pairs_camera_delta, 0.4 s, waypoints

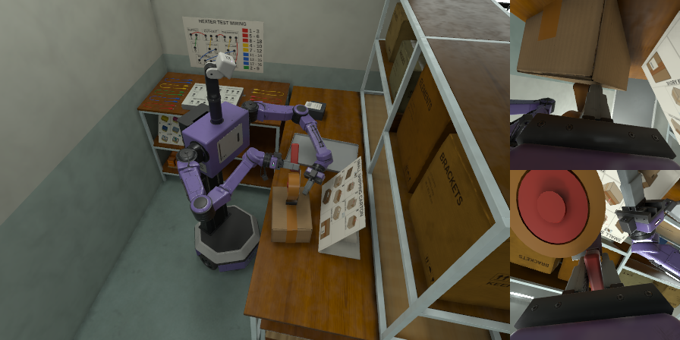R 192 -17 1366, 98 20 -2, 6 -21 98, 26. L 253 112 1476, -51 84 -16, 81 41 -41, 0. Base. Camera 1276, -1 -69 -72

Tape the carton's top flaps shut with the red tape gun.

R: position x=+9 y=-71 z=+96 rotation rx=-9.2 ry=-0.9 rz=+0.4 grip=-10 | L: position x=+0 y=+4 z=+3 rotation rx=+0.8 ry=+0.2 rz=-0.2 | base forward=+0 left=+0 turn_left=+0.0
